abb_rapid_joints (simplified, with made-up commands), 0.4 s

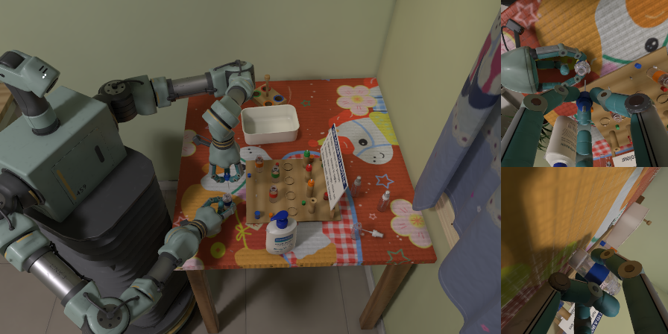R joints 69 13 -103 104 -143 16 -159, 386 214 24, 2 91 -41, -1 41 91, 29, tips 0 28 102, 19 7 151, -18 6 151. L joints 86 50 -69 125 -132 135 146, 391 231 163, -1 0 -100, -52 86 1, 15, tips 0 16 146, 14 -7 147, -13 -8 146. Torso joints 253. Base. Camera 836 -369 1102, -33 54 -77, 87 48 -3
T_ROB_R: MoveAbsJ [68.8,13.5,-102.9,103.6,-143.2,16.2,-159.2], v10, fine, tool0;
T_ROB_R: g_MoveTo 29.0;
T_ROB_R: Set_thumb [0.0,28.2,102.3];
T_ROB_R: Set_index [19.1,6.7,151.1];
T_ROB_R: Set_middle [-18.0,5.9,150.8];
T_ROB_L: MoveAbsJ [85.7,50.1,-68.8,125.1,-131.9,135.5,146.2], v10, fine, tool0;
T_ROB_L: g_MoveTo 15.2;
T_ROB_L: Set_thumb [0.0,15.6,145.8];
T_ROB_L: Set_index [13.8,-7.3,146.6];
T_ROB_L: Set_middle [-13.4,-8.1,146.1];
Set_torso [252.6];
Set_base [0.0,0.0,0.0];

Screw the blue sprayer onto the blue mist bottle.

T_ROB_R: MoveAbsJ [68.7,13.4,-103.1,103.4,-143.1,16.5,-159.2], v10, fine, tool0;
T_ROB_R: g_MoveTo 13.9;
T_ROB_R: Set_index [0.3,0.6,143.3];
T_ROB_R: Set_middle [0.0,0.6,143.3];
T_ROB_L: MoveAbsJ [81.9,49.9,-66.7,127.8,-134.7,136.1,158.4], v50, fine, tool0;
T_ROB_L: g_MoveTo 0.3;
T_ROB_L: Set_thumb [0.0,8.2,142.1];
T_ROB_L: Set_index [1.4,-1.1,140.6];
T_ROB_L: Set_middle [-2.7,-2.8,140.6];
Set_base [-0.1,0.1,0.0];
